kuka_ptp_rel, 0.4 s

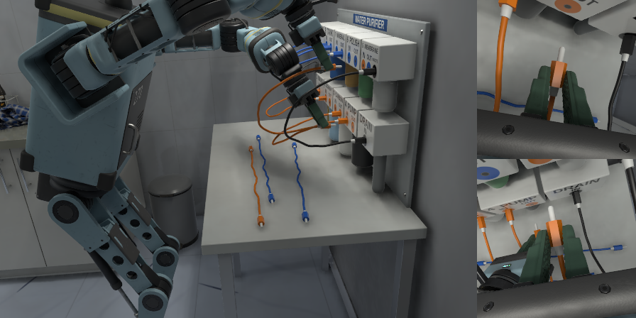R joints 136 29 -103 90 -92 76 -118, 607 -139 346, 47 0 -89, -1 -100 0, 15. L joints 111 6 -99 77 -113 57 -93, 610 -77 173, 48 -27 -83, 3 -94 33, 15. Torso joints 455. Base. Camera 391 -1135 529, -2 92 -39, 100 -1 -7

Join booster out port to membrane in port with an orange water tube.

R: PTP_REL {A1 -0.85, A2 -1.01, A3 0.10, A4 -2.15, A5 -0.19, A6 -0.88, A7 -2.09}
R: GRIP(0.2)
L: PTP_REL {A1 -1.01, A2 -1.63, A3 0.17, A4 -3.98, A5 0.98, A6 -1.99, A7 -3.89}
L: GRIP(0.1)
